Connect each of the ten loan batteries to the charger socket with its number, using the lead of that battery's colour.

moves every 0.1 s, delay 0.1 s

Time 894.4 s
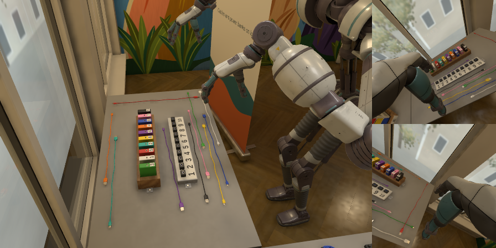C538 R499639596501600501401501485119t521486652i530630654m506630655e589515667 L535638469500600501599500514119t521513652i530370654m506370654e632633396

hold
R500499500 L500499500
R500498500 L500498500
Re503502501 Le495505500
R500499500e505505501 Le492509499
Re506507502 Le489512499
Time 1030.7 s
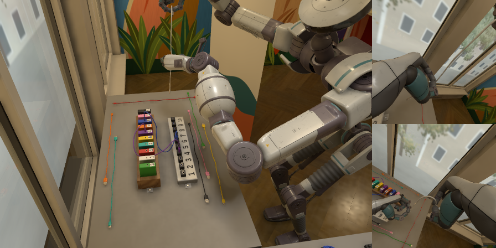C538 R484597575500600500401500485000t523546634i528567637m509556578e556618650 L483648560486542590599501515000t524451634i528435636m509444579e548667412

R500500500 Lt500506499i499492499m500502509
Lt500511500i498486500m500501509
Lt500513502i498486501m500500508
Lt500508501i499492501m500500506
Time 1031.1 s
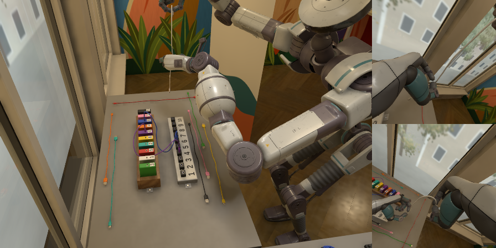C538 R484597575500600500401500485000t523546634i528567637m509556578e556618650 L483648560486542590599501515005t524460634i526423635m509445589e548667412

Lt500503500
Lt500500499
hold
hold
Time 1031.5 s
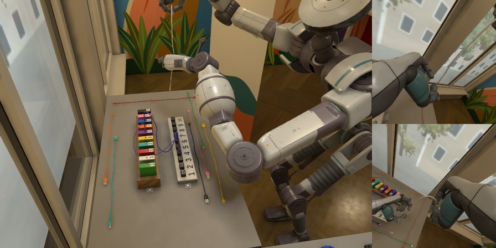C538 R484597575500600500401500485000t523546634i528567637m509556578e556618650 L483648560486542590599501515009t524463633i526420635m509446592e548667412

L501498496
L503492482
L504491470498500500500e507485473
L502500466492502500500e507476469
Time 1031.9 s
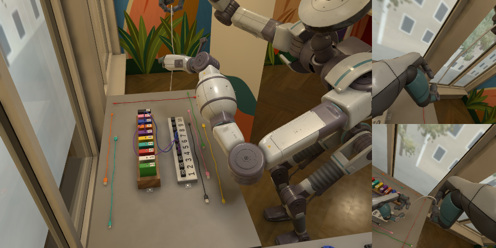C538 R484597575500600500401500485000t523546634i528567637m509556578e556618650 L484646554486543589599501515009t524463633i526420635m509446593e550665406

L500514472486503500500e504473475
L497527484482504499500
L495535495481504499500
L494536499480504500500e492480505
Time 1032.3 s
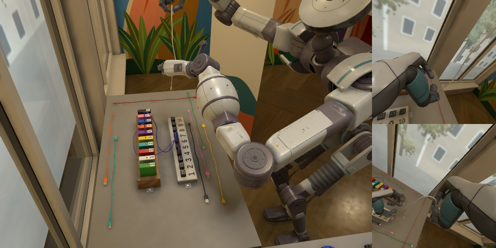C538 R484597574500600500401500485000t523546634i528567637m509556578e556618650 L484656545491562578599503510009t524463633i526420635m509446593e550656400

L495536499480504500500e491479507
L495535498481504499500e490481511
L496536498481504499500e490485513
L495535498481504500500e490486515
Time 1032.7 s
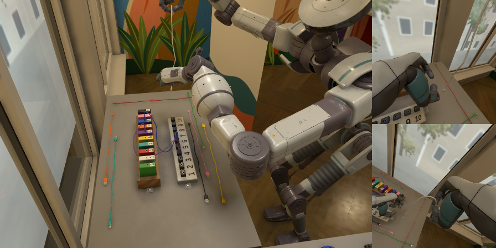C538 R484597575500600500401500485000t523546634i528567637m509556578e556618650 L482673544495582558600504503009t524463633i526420635m509446593e547649404

L495532500483503500500e491489515
L496526500486503500500e492490514
L498519500489502500500
L499509499
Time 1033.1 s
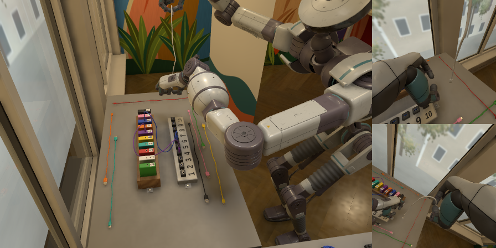C538 R484597575500600500401500485000t523546634i528567637m509556578e556618650 L480685543497592540600504497009t524463633i526420635m509446593e543645409

L500502499
hold
hold
hold
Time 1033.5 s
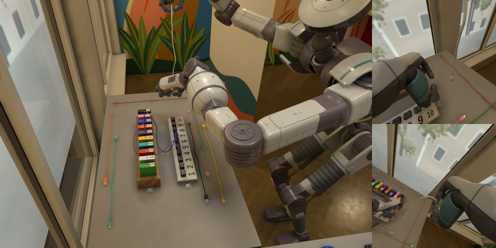C538 R484597575500600500401500485000t523546634i528567637m509556578e556618650 L480686542497592538600504497009t524463633i526420635m509446593e543645410

hold
hold
hold
hold
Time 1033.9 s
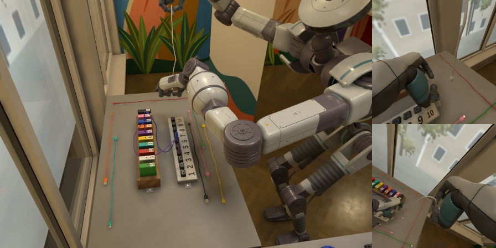C538 R484597575500600500401500485000t523546634i528567637m509556578e556618650 L480686542497592538600504497009t524463633i526420635m509446593e543645410

L498501511499504500500
L497502523498508501500
L499502531498509501500e490495525
L501502531498507500500
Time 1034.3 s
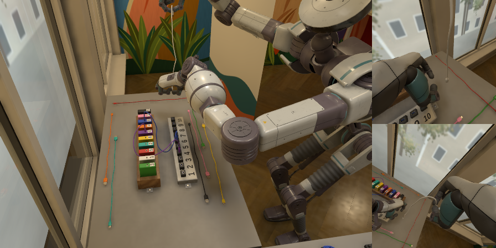C538 R484597575500600500401500485000t523546634i528567637m509556578e556618650 L480686550500593536599504488009t524463633i526420635m509446593e540644416

L503501526499504500500
L505501519
L503500509
hold
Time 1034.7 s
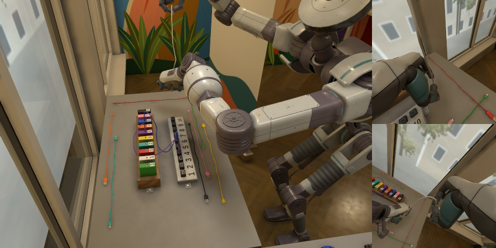C538 R484597575500600500401500485000t523546634i528567637m509556578e556618650 L481687559501594535599504485009t524463633i526420635m509446593e538644423

hold
hold
Lt500498500i500503500
Lt500495500i500505500
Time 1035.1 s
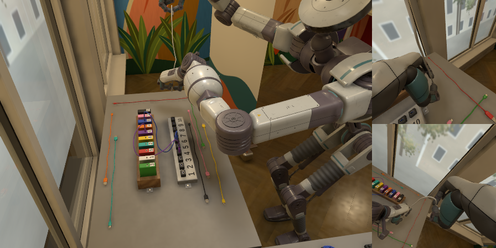C538 R484597575500600500401500485000t523546634i528567637m509556578e556618650 L481687559501593536599504485009t524462633i526421636m509446593e538644423

Li501505500
Li501505500
Lt500498500i501505500
Lt500498500i500505500
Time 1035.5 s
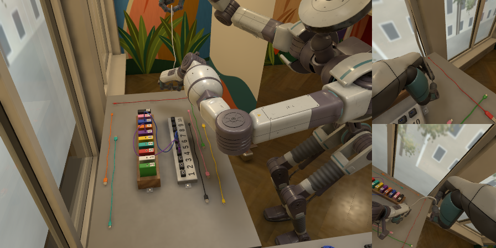C538 R484597575500600500401500485000t523546634i528567637m509556578e556618650 L481687559501593536599504485001t524458633i527427636m509446593e538644423

Lt500497500i500505500
Lt500496500i500505500
Lt500496500i501505500
Lt500499499i500502499
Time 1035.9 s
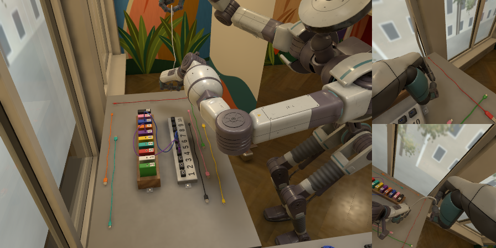C538 R484597575500600500401500485000t523546634i528567637m509556578e556618650 L481687559501593536599504485000t524455634i527432636m509446593e538644423

Lt501489494i502512493m500500498
Lt503480489i504519487m500501496
Lt504476486i505523484
Lm500500496
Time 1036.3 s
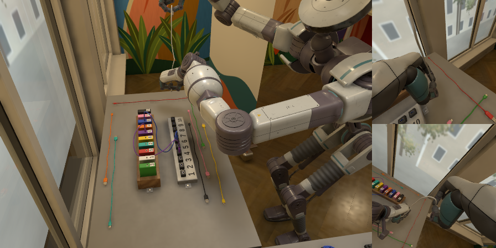C538 R484597575500600500401500485000t523546634i528567637m509556578e556618650 L481687559501593536599504485000t524454633i528433636m509446589e538644423

Lt504476486m500500496
Li505523483m500500496
Lm500500496
R497501496 L500494497
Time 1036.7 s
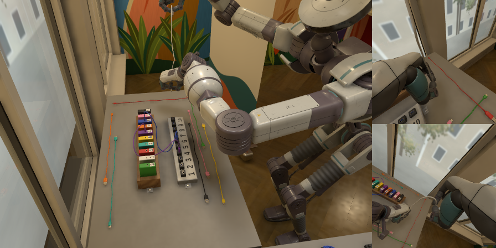C538 R484597575500600500401500485000t523546634i528567637m509556578e556618650 L481687559501593536599504485000t524454633i528433636m509446584e538644423

R490505487498501500500 L499481489500498500500i505524483m500500496e501487492
R483509476497502500500 L497468479500495500500e502480485
R478512468496502500500 L495462468500494501500e505478477
R475514464495502501500 L494465459500494500500t504475485m500499498e509480470
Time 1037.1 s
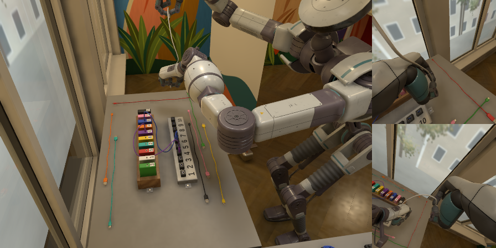C538 R477600566500600496401500487000t523546634i528567637m509556578e550619645 L480675551499593536599505490000t524454633i528434637m509446581e539637417

R475513463495502501500 L492471452500494500500e513484464
R475514464495502501500 L492481448500494500500e516490461
R475516464495502501500 L492492445500494500500m500499499e519496459
R475517464495502501500 L490496443500495500500e522499458
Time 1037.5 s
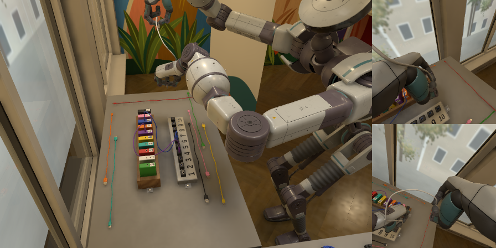C538 R467606550499599488401498490000t523546634i528567637m509556578e542622636 L477667529495593536600506500000t524453634i528433637m509445579e546633400

R475518465495502501500 L490499443500496500500e523501461
R475520465495502501500 L491500443500495499500e524501462
R475521466495502501500 L492501444500495499500e525500464
R476521467495502501500 L491500444500495500500e527500464
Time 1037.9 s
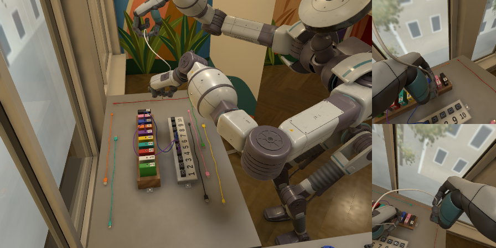C538 R456615535499598482400497493000t523546634i528567637m509556578e535626626 L473666505493593536600505507000t524453634i528433637m509444579e557633384

R477522467495502501500 L490499444500496500500e527500467
R477524467495502501500 L491501443500496500500e528501468
R477525467495502501500 L491500443500495500500e528500470
R477526468495502501500 L491501443500495500500e527501474
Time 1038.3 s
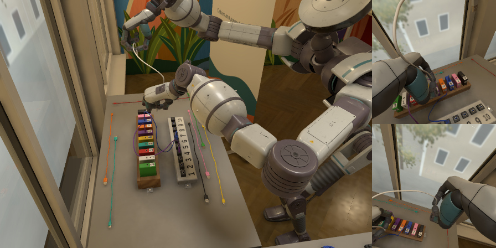C538 R446625520498597475400497496000t523546634i528567637m509556578e529632617 L469666480490593536599506513000t524453634i528433637m509444579e568633371

R478526469495502501500 L491501444500495500500e527500475
R479527469495502501500 L491505445500495500500e526502478
R479529470495502501500 L492513446500494500500e525505480
R479527471495502502500 L492520449500493500500e523507483
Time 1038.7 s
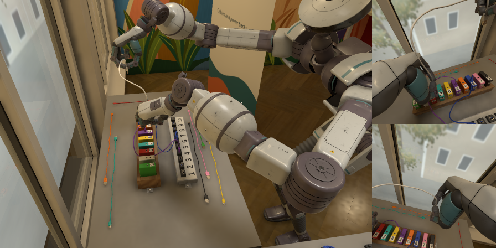C538 R437636507496595468400496499000t523546634i528567637m509556578e526638607 L465668457487593535598506521000t524453634i528433637m509444579e580634361

R481528473496502501500 L494529456500493500500e519511487
R483522477497502501500 L494531465500494501500e516512490
R487518483497501501500 L496529475500495501500
R492512488 L498521485499496500500
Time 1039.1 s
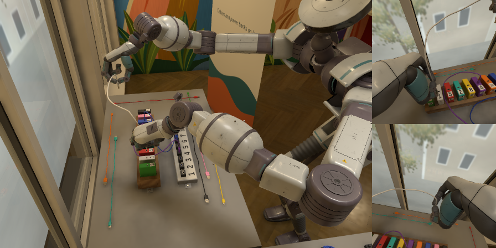C538 R430646496495593464400495501000t523546634i528567637m509556578e523643600 L463681441484593534595506529000t524453634i528433637m509444579e587639356

R496505495 L499510494
R499501499
hold
hold
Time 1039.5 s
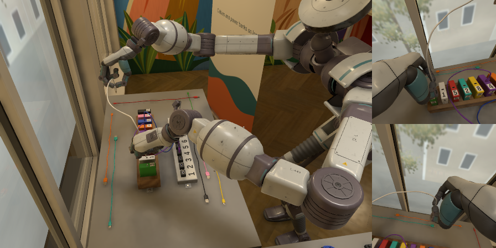C538 R429647495495593463400495501000t523546634i528567637m509556578e523644598 L463684439484593533595506531000t524453634i528433637m509444579e587640356

hold
hold
L500501504
L500504509501499501500
L499506512
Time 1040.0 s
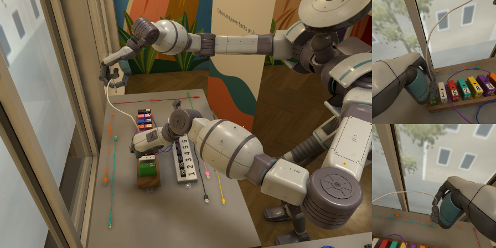C538 R429647495495593463400495501000t523546634i528567637m509556578e523644598 L463684441483593533595506531000t524453634i528433637m509444579e587641357

L498507513
L499507511
L500508508
L500508504
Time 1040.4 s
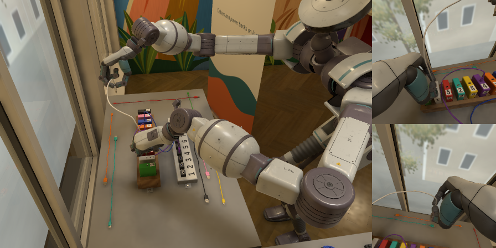C538 R429647495495593463400495501000t523546634i528567637m509556578e523644598 L462687446483593534595506532000t524453634i528433637m509444579e584643359

L500508501
L500508500
L499507500
L499507500
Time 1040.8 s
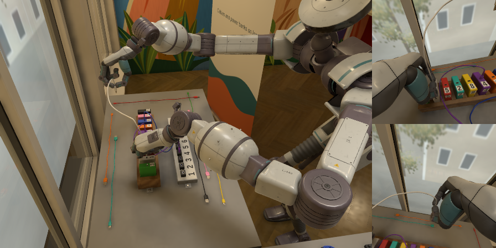C538 R429647495495593463400495501000t523546634i528567637m509556578e523644598 L462691446483593534595506532000t524453634i528433637m509444579e584645359

L500507500
L501507500
L501505500
L500505500
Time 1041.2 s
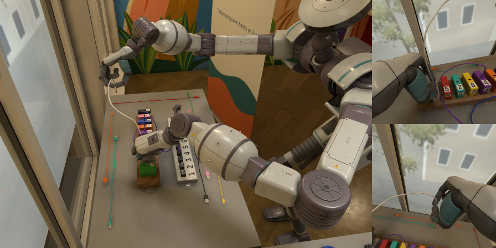C538 R429647495494593463400495501000t523546634i528567637m509556578e523644598 L462692446482592534595507532000t524453634i528433637m509444579e584646359

hold
L500505500500500499500
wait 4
L500506500
L500507500
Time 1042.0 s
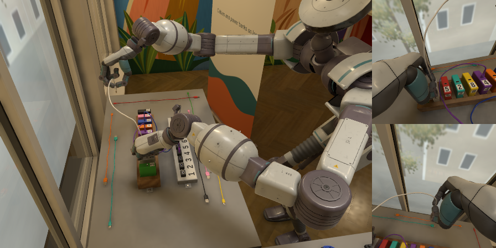C538 R429647495494593463400495501000t523546634i528567637m509556578e523644598 L462692446483592534595506532000t524453634i528433637m509444579e584646359

hold
L500508500
hold
hold
